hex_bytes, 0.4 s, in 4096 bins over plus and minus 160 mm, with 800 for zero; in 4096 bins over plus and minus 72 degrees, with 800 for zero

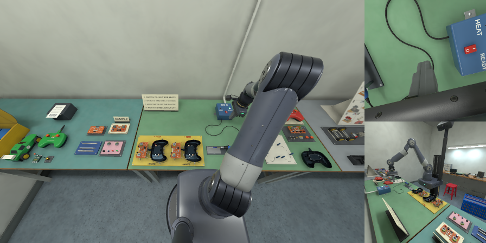R 317 625 479, -15 99 -1, 1 1 100, 0. Base. Head 0 54. Camera 740, 0 81 58, 100 0 0

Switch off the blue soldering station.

7CBB4691A80372A801FFF800800800800800
